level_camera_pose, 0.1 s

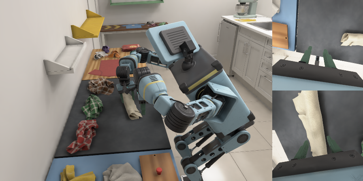R -85 737 1279, 9 99 4, -96 10 -25, 62. L 10 641 994, 0 100 0, -7 0 100, 39. Base. Camera 1600, -2 46 89, 100 4 0
R479684570509599504404510475062 L503660498500600500493500600039 B500500500

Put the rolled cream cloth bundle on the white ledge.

R478686570512599505404513476062
